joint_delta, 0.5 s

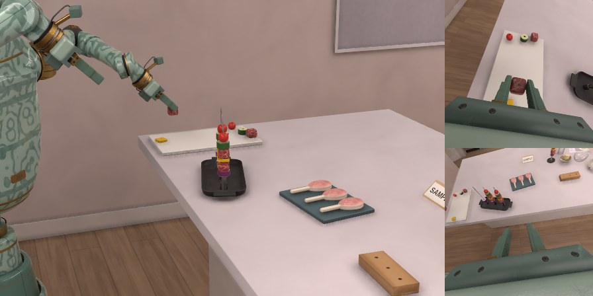R joints 113 46 -72 103 -107 86 -10, 524 -125 391, 48 52 -70, 74 -68 1, 34. L joints 88 113 -94 137 60 -78 -78, 343 552 137, 52 48 -71, 67 -74 0, 31. Torso joints 347. Base. Camera 1447 -1416 734, -40 86 -32, 91 42 -1

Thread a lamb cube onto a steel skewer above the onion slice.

L518299650462692293555499 B500500500
